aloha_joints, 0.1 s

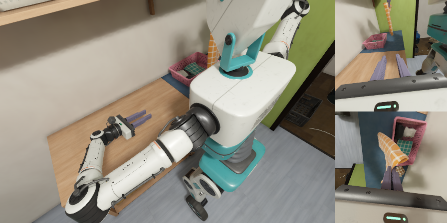R joints 155 69 -120 113 -81 108 -48, 397 -409 382, 28 -26 -93, 95 -6 30, 3. L joints 39 82 -63 104 163 -60 -107, 377 207 178, 7 -97 -24, -100 -7 0, 33. Torso joints 370. Base. Camera -118 419 773, 54 -38 -75, -66 -75 -9
[0.679, 1.436, -1.101, 1.816, 2.852, -1.053, -1.870, 0.26, 2.703, 1.196, -2.096, 1.966, -1.408, 1.878, -0.839, 0.02, 0.370, 0.000, 0.000, 0.000]

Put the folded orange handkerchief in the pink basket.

[0.680, 1.436, -1.101, 1.817, 2.852, -1.053, -1.870, 0.26, 2.700, 1.226, -2.092, 1.920, -1.455, 1.891, -0.921, 0.04, 0.370, 0.000, 0.000, 0.000]
